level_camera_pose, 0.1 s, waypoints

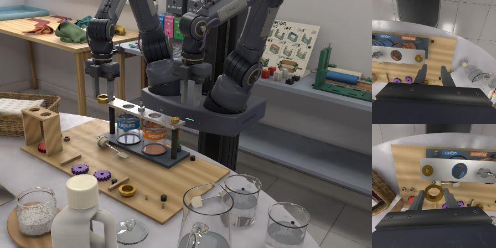R -262 464 1254, 0 100 0, 88 0 -48, 49. L 32 412 1104, 0 100 0, 80 0 -59, 35. Base. Camera 1385, 2 41 91, 100 -5 0
R434616564500600500588500452049 L508603526500600500580500441035 B500500500

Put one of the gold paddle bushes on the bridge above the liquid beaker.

R453616562500600500581500441040 L508603526500600500580500440035
